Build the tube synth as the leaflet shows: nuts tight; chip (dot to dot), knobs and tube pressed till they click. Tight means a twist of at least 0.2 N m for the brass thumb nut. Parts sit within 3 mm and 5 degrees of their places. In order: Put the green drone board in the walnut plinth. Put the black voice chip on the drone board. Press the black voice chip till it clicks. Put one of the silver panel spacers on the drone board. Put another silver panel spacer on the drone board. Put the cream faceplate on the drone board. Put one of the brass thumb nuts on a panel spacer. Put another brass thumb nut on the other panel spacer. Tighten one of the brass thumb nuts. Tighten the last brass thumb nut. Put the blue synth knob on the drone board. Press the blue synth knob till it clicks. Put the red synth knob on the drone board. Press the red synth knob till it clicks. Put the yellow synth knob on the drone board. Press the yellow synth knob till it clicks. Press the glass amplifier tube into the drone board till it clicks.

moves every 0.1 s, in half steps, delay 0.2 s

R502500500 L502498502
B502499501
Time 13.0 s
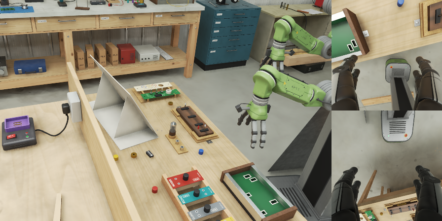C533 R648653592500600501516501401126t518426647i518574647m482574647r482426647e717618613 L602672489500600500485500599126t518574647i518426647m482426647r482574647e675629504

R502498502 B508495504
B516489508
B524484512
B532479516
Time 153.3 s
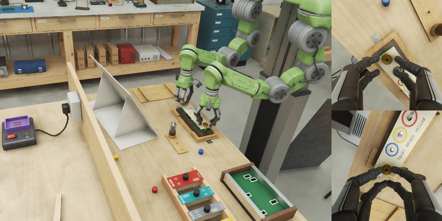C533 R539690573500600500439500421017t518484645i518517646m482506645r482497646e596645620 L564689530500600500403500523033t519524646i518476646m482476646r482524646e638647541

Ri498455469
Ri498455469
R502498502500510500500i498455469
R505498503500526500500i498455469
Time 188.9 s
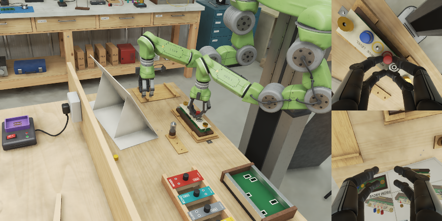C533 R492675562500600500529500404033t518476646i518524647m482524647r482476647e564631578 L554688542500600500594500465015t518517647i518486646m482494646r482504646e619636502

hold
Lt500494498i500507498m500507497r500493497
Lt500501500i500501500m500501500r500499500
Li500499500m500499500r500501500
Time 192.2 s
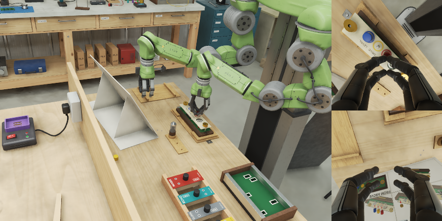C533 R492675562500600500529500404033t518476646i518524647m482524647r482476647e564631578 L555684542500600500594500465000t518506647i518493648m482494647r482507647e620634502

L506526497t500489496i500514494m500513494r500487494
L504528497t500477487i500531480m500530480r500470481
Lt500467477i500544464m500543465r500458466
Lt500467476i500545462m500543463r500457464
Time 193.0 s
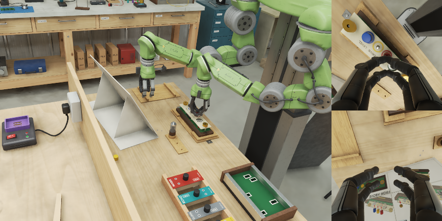C533 R492675562500600500529500404033t518476646i518524647m482524647r482476647e564631578 L555685542499600502594501465000t518504645i518495645m482496645r482505645e620635502

L496460491498494500500t500518501i500484501m500483501r500516501e492496501
L485452476502486500500t500518501i500481501m500481501r500518501
L466470447508470499500m500483502
L446490421514454497500m500491501r500509501
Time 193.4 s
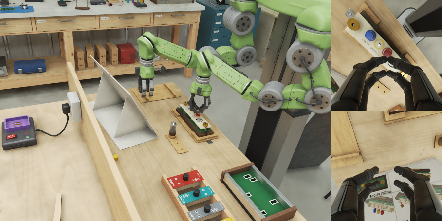C533 R491675562500600500529500404033t518476646i518524647m482524647r482476647e564632578 L553680541500600501595500468006t518513645i518490645m482490645r482510645e619634502

L432500407518444499500
L425500402518440501500
L423500405519440503500
L423500407517438505500
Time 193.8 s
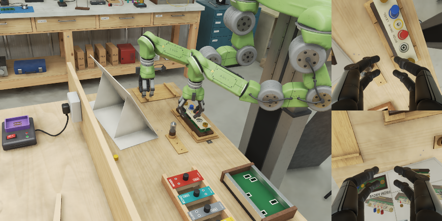C533 R492675562500600500529500404033t518476646i518524647m482524647r482476647e564631578 L542678525500599512600500501030t518523646i518476646m482477646r482523646e615632499

L420500409518438509500
L419500414516436511500
L413500417515436514500
L410500421513434516500
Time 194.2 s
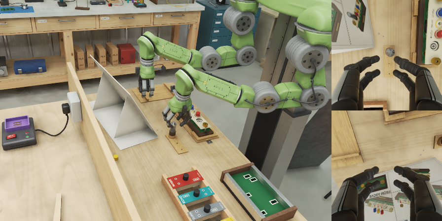C533 R492675562500600500529500404033t518476646i518524647m482524647r482476647e564631578 L524678506490597523590499544031t518523646i518476646m482477646r482523646e608632494

L405500428514434518500
L402498435512434520500
L399498442508432521500
L396500446506432521500
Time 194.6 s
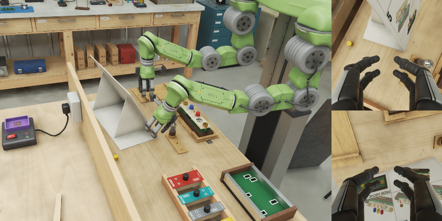C533 R492675562500600500529500404033t518476646i518524647m482524647r482476647e565631578 L504678490470592524560499580031t518523646i518476646m482477646r482523646e600632489

L395504453504434524500
L398514458502436524500
L410536466500444522500
L424556476497452519500
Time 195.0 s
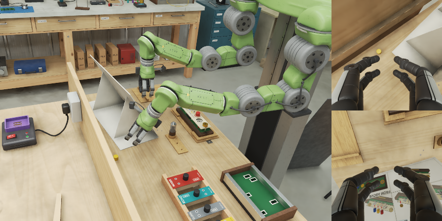C533 R492675562500600500529500404033t518476646i518524647m482524647r482476647e565631578 L482679479450586509517499599031t518523646i518476646m482477646r482523646e590632486

L444558484497464515500
L464544491498476513500
L483524497
hold
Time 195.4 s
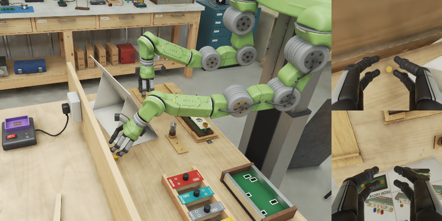C533 R491675562500600500529500404033t518476646i518524647m482524647r482476647e565631578 L467689473441580492486500599031t518523646i518476646m482477646r482523646e581634487

L501498504498500502500
hold
hold
L502514510
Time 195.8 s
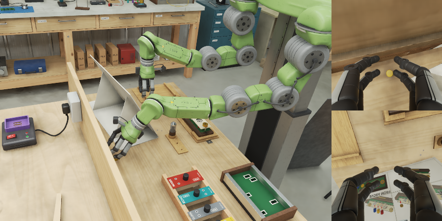C533 R492675562500600500529500404033t518476646i518524647m482524647r482476647e565631578 L465692473440579490483500599031t518523646i518476646m482477646r482523646e580635488

L501528516
L503538514498498500500
L503536506
L504524501
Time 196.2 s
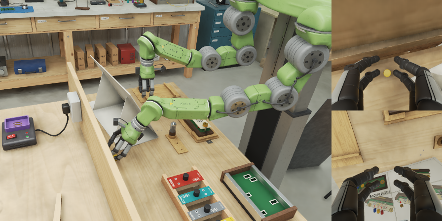C533 R491675562500600500529500404033t518476646i518524647m482524647r482476647e565631578 L465695475440579490483500599031t518523646i518476646m482477646r482523646e579636489

L504508499
hold
hold
Lt500498500i500502500m500502500r500498500
Lt500496500i500504500m500504500r500495500
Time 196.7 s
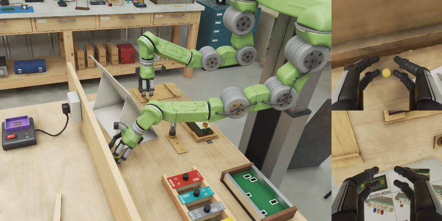C533 R492675562500600500529500404033t518476646i518524647m482524647r482476647e565631578 L465700475440579489482501598031t518523646i518476646m482477646r482523646e579637489

Li500504500m500504500
Lt500496500i500504500m500504500r500495500
Lt500496500i500504500m500504500r500495500
Lt500496500i500504500m500504500r500495500
Lt500496500i500504500m500504500r500495500
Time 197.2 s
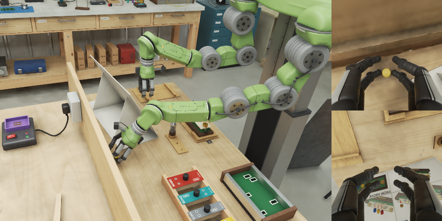C533 R492675562500600500529500404033t518476646i518524647m482524647r482476647e565631578 L465700475440579489482501598023t518519646i518480646m482481646r482519646e579637489

Lt500496500i500504500m500499500r500501500
Lt500496501i500504501m500499500r500501500
Lt500496500i500504500
Lt500496500i500505500
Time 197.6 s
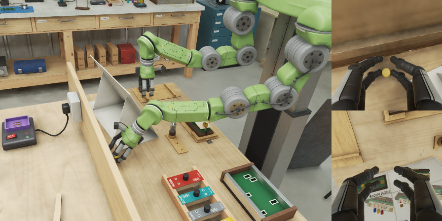C533 R492675562500600500529500404033t518476646i518524647m482524647r482476647e565631578 L465700475439579489482501598015t518515646i518484646m482482647r482516647e579637489

Lt500495500i500506500
Lt500495500i500505500
Lt500495500i500505500
Lt500499499i500503499m500504499r500497499
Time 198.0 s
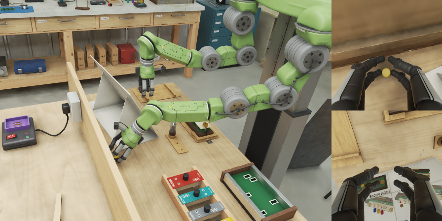C533 R492675562500600500529500404033t518476646i518524647m482524647r482476647e565631578 L465700475440579489482501598003t518509646i518489647m482481647r482517647e579637489

Lt500497497i500507496m500509497r500491497
L502494500t500493496i500512494m500514495r500486495
L504476501500502500500t500494497i500510495m500511496r500489496
L511452502500504500500t500498500i500503499m500504499r500496499
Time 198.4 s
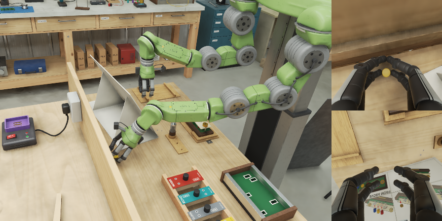C533 R492675562500600500529500404033t518476646i518524647m482524647r482476647e565631578 L465700475440579489482501598000t518506646i518493646m482482647r482516647e579637489

L525424503500510500500
L540408509500516500500t500499500i500502499
L556406514502520500500t500499499
L566416518502526500500
